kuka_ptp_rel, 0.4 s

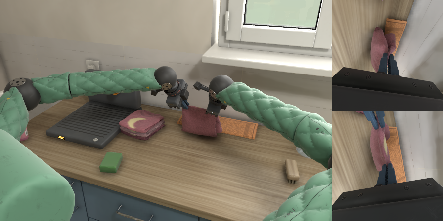R joints 108 35 -101 91 -96 54 -35, 962 -77 153, 57 31 -76, 80 0 60, 3. L joints 106 30 -97 89 -104 63 152, 966 37 153, 59 -17 -79, 80 0 60, 5. Torso joints 512. Camera -114 -372 744, 80 37 -47, 41 -91 -2

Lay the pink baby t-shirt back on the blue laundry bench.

R: PTP_REL {A1 -0.44, A2 2.03, A3 -0.28, A4 4.97, A5 -0.38, A6 0.90, A7 2.65}
R: GRIP(0.0)
L: PTP_REL {A1 -0.06, A2 1.65, A3 -0.89, A4 4.89, A5 0.32, A6 1.02, A7 3.22}
L: GRIP(4.0)
